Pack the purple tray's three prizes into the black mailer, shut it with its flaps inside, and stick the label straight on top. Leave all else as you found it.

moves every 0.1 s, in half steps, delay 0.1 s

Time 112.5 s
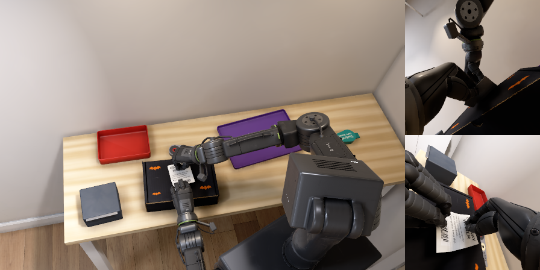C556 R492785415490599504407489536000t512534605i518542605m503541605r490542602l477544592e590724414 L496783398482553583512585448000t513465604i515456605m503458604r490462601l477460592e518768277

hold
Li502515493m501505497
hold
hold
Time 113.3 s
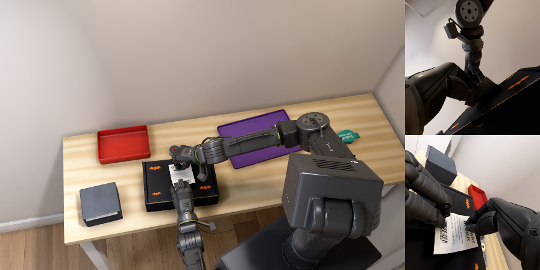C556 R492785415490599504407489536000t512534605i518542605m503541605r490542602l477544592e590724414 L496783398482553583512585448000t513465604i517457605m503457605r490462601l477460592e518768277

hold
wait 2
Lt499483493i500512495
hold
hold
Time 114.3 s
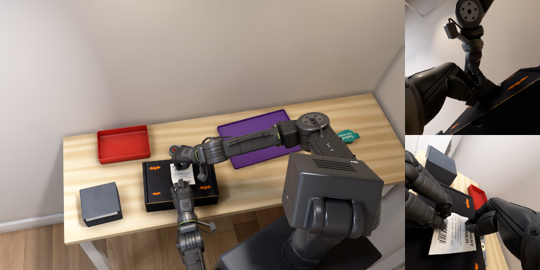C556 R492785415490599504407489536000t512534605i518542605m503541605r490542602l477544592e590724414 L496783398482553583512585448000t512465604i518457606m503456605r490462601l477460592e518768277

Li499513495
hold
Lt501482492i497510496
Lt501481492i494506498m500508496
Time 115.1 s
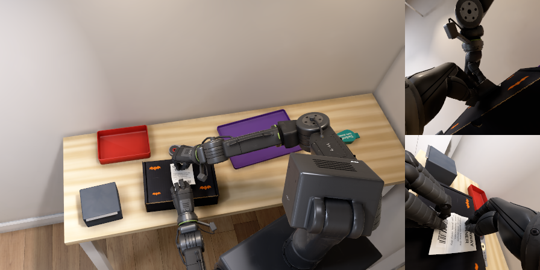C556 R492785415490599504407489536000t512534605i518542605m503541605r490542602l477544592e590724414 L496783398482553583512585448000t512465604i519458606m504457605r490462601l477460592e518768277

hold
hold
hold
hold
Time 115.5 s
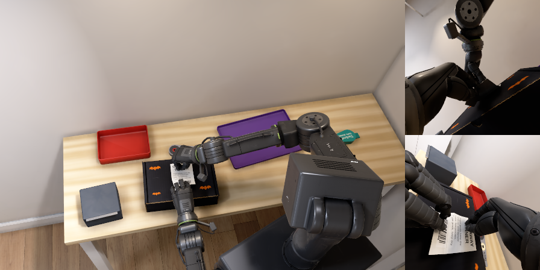C556 R492785415490599504407489536000t512534605i518542605m503541605r490542602l477544592e590724414 L496783398482553583512585448000t512465604i520458605m504457605r490462601l477460592e518768277

hold
Lt503481492
hold
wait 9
Lt504481492i496512495
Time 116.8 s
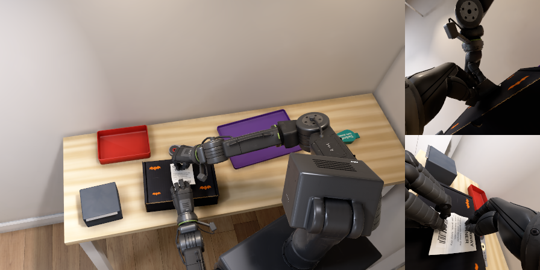C556 R492785415490599504407489536000t512534605i518542605m503541605r490542602l477544592e590724414 L496783398482553583512585448000t513465604i520458605m504457605r490462601l477460592e518768277

hold
hold
Li502514494m500509495
hold
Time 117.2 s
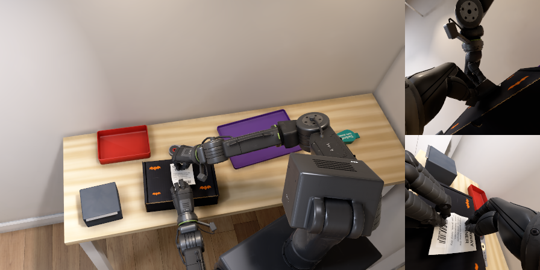C556 R492785415490599504407489536000t512534605i518542605m503541605r490542602l477544592e590724414 L496783398482553583512585448000t513465604i514458605m504457605r490462601l477460592e518768277

hold
Lt502481492i498511495m502507496
hold
hold
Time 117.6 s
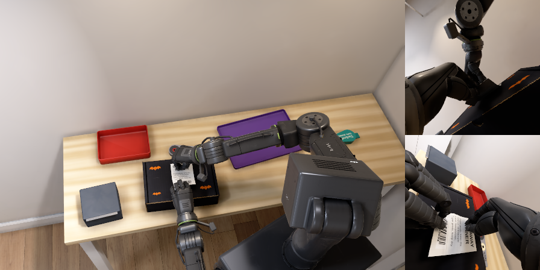C556 R492785415490599504407489536000t512534605i518542605m503541605r490542602l477544592e590724414 L496783398482553583512585448000t514466605i516458605m502457605r490462601l477460592e518768277

Li501513495m502508496
hold
hold
Lt500481491i497511495m499508495
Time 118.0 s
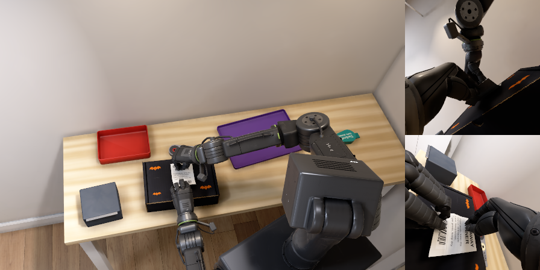C556 R492785415490599504407489536000t512534605i518542605m503541605r490542602l477544592e590724414 L496783398482553583512585448000t515466605i520458605m505457605r490462601l477460592e518768277

hold
hold
Lt501481492i500513495
hold
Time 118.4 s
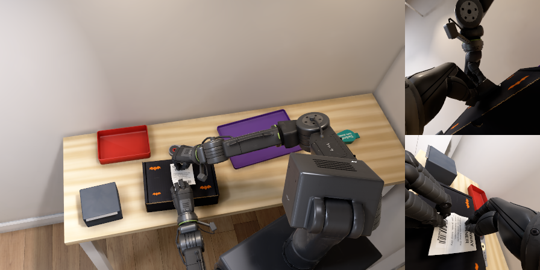C556 R492785415490599504407489536000t512534605i518542605m503541605r490542602l477544592e590724414 L496783398482553583512585448000t512465604i515458605m503457605r490462601l477460592e518768277

hold
Li497510495m501508496
hold
hold
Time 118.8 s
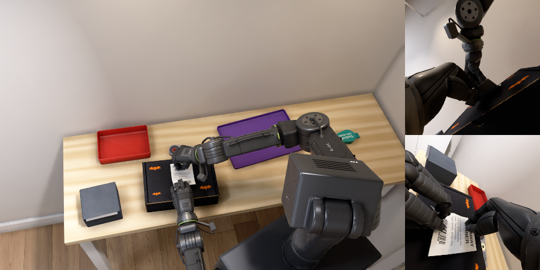C556 R492785415490599504407489536000t512534605i518542605m503541605r490542602l477544592e590724414 L496783398482553583512585448000t513466604i519458605m503457605r490462601l477460592e518768277

hold
Li498512495
hold
hold
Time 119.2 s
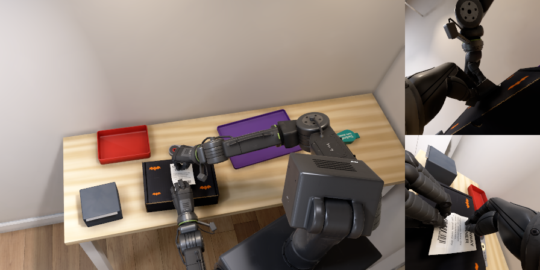C556 R492785415490599504407489536000t512534605i518542605m503541605r490542602l477544592e590724414 L496783398482553583512585448000t512465604i515458605m502457605r490462601l477460592e518768277

Li502513494
hold
hold
Li497511496
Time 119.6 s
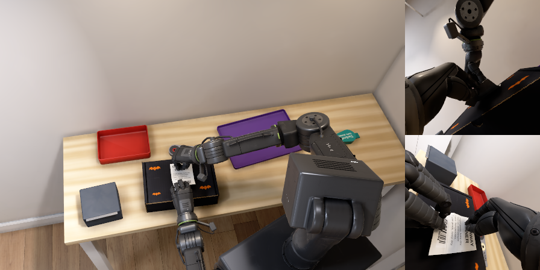C556 R492785415490599504407489536000t512534605i518542605m503541605r490542602l477544592e590724414 L496783398482553583512585448000t513466605i520459605m502458605r490462601l477460592e518768277

hold
hold
Li501513494
hold
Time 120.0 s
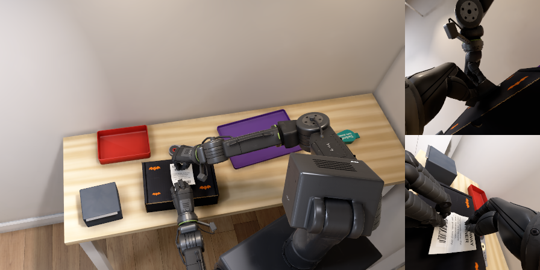C556 R492785415490599504407489536000t512534605i518542605m503541605r490542602l477544592e590724414 L496783398482553583512585448000t512466604i514458605m502457605r490462601l477460592e518768277

hold
hold
Lt501481492i500512495
hold
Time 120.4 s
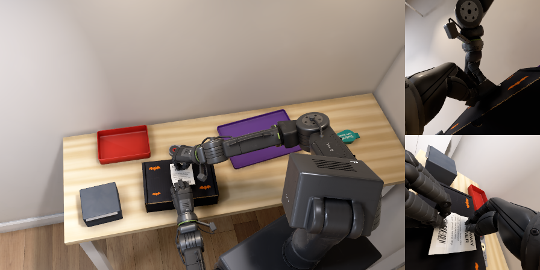C556 R492785415490599504407489536000t512534605i518542605m503541605r490542602l477544592e590724414 L496783398482553583512585448000t512466604i517458605m502457605r490462601l477460592e518768277

hold
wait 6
Lt501481492i502513494
hold
hold
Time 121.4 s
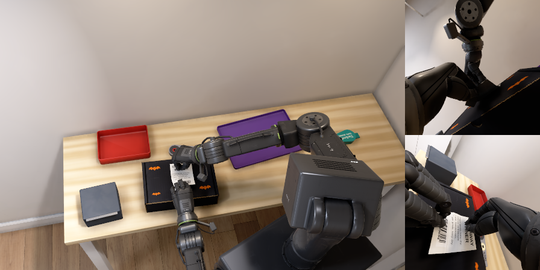C556 R492785415490599504407489536000t512534605i518542605m503541605r490542602l477544592e590724414 L496783398482553583512585448000t512466604i516458605m502457605r490462601l477460592e518768277

Li500511495
hold
hold
Li497509496
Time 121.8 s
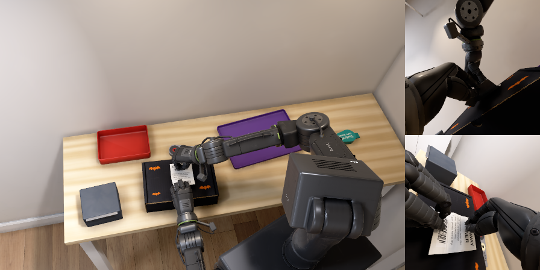C556 R492785415490599504407489536000t512534605i518542605m503541605r490542602l477544592e590724414 L496783398482553583512585448000t512466605i520459605m502457605r490462601l477460592e518768277

hold
hold
hold
Li498511496m502509495
hold
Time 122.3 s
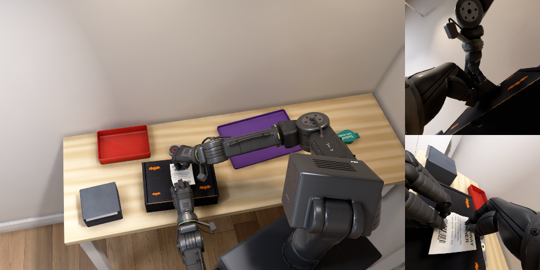C556 R492785415490599504407489536000t512534605i518542605m503541605r490542602l477544592e590724414 L496783398482553583512585448000t512466604i518458605m502457605r490462601l477460592e518768277

hold
Lt502481492i500512495m500508496
hold
hold
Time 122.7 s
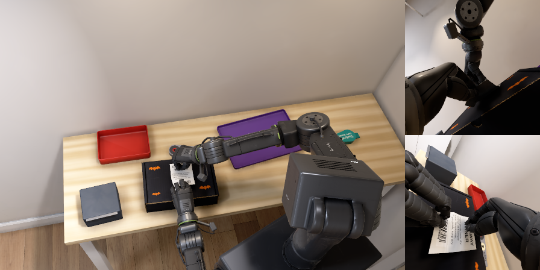C556 R492785415490599504407489536000t512534605i518542605m503541605r490542602l477544592e591724414 L496783398482553583512585448000t511466604i515458605m505457605r490462601l477460592e518768277

Li502513494m499508495
hold
hold
Li499510495
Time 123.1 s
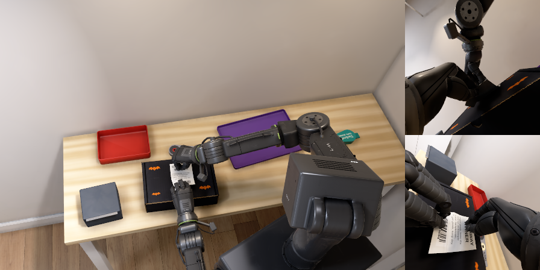C556 R492785415490599504407489536000t512534605i518542605m503541605r490542602l477544592e590724414 L496783398482553583512585448000t511466604i517459605m502457605r490462601l477460592e518768277

hold
hold
hold
hold
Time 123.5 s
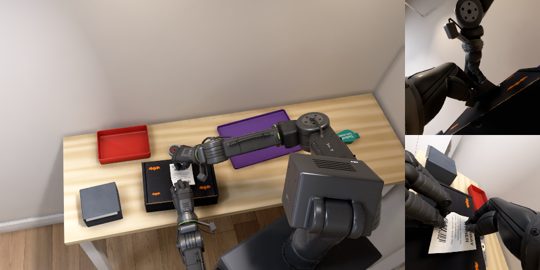C556 R492785415490599504407489536000t512534605i518542605m503541605r490542602l477544592e590724414 L496783398482553583512585448000t511466604i516458605m501457605r490462601l477460592e518768277

hold
hold
hold
hold
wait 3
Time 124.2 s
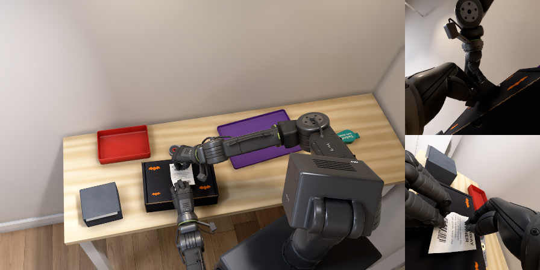C556 R492785415490599504407489536000t512534605i518542605m503541605r490542602l477544592e590724414 L496783398482553583512585448000t511466604i516458605m501457605r490462601l477460592e518768277

Lt503480491m503509495
hold
hold
hold
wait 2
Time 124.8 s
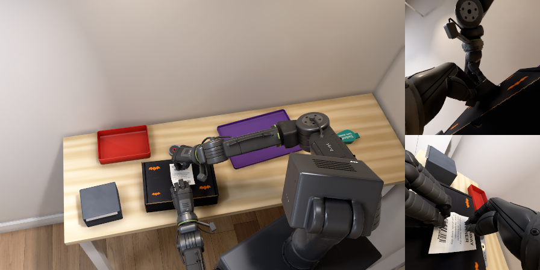C556 R492785415490599504407489536000t512534605i518542605m503541605r490542602l477544592e590724414 L496783398482553583512585448000t511465604i516458605m504457605r490462601l477460592e518768277

hold
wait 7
R506504490 L500506500
R511508485 L500514500t503483493i500510496m500508495
R514510480 L499520502t503485494i500509497m500507496
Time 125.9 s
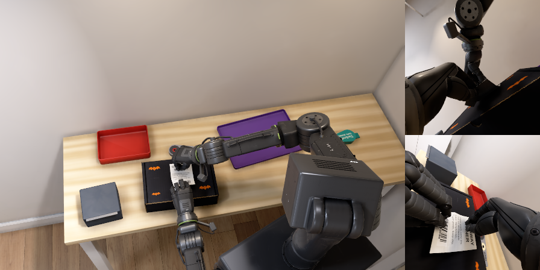C556 R493785415490599504407489536000t512534605i518542605m503541605r490542602l477544592e591724414 L496784398482553583512585448000t512465604i516458605m504457605r490462601l477460592e518768277

R514512480 L499522502t502487495m500506497
R508512484 Li500509497
R506514490 Lt501488496m500504498
R503514495 Li500507497
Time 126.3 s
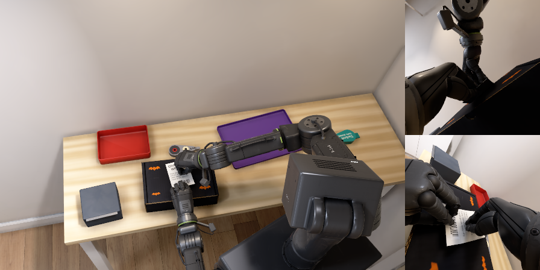C556 R495788412490599504407489536000t512534605i518542605m503541605r490542602l477544592e592726413 L496787399482553583512585448000t512466605i517458605m503459604r490461601l477460592e517769278

R501514498
Li500505498m501503499
R500508498t501508497i499495498m500498499 Li501503499m501502499
Rt502511495i499493497m500497499 L501498496500500500500
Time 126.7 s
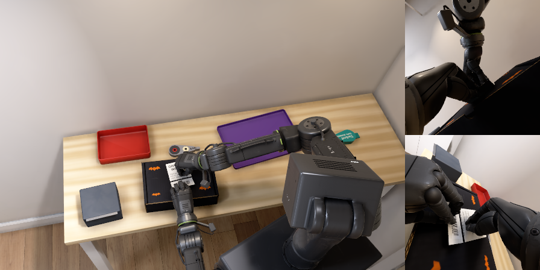C556 R495789412490599504407489536000t512535604i518542605m503541605r490542602l477544592e592727412 L496787399481553583512585448000t512468605i517460605m503459604r490460602l477460592e517769279

Lt501486495
Rt502511496 Li499502499
Lm500501499
L500498498500502500500
L497498497500508500500
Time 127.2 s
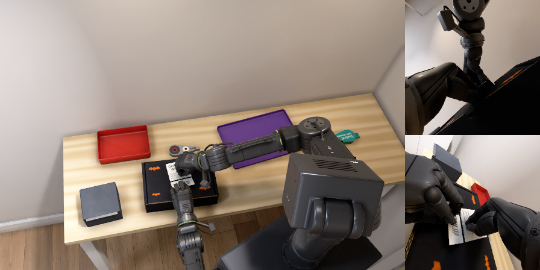C556 R495789412490599504407489536000t512536604i518542605m503541605r490542602l477544592e592727412 L496787399481553583512585448000t512468605i517459605m504459604r490460602l477460592e517769279

L493498498500512500500
R500504498 L491498496500516500500
L489498497500516500500
L489498497500516500500i500504499m500501500r501503498
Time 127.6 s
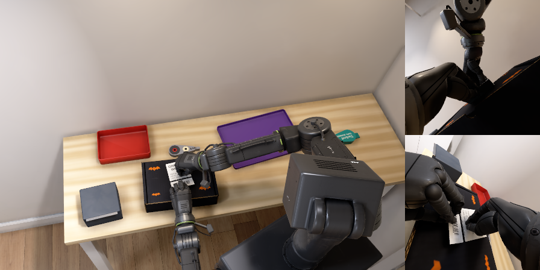C556 R495789412490599504407489536000t512537604i518542605m503541605r490542602l477544592e592727412 L496787399486553583509585447000t513467605i517459605m504458604r490460602l477460592e511769278

L489498497500514500500
hold
hold
hold
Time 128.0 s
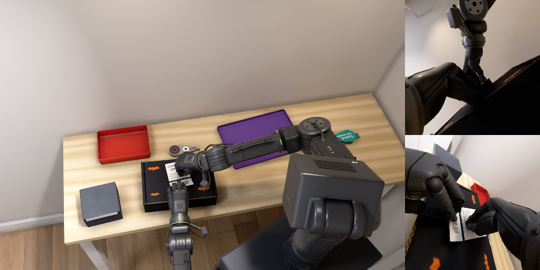C556 R495789412490599504407489536000t512537603i518542605m503541605r490542602l477544592e592727412 L494787399492554584504584447000t513467605i518458606m504458605r490460601l477460592e502769277

hold
L500496500502500500500t500494498i500503499m500501500r500501500
R501506498 Lt501500500i500499500m500501500r500501500
L500494502t500501500m500499500r500499500l500499500
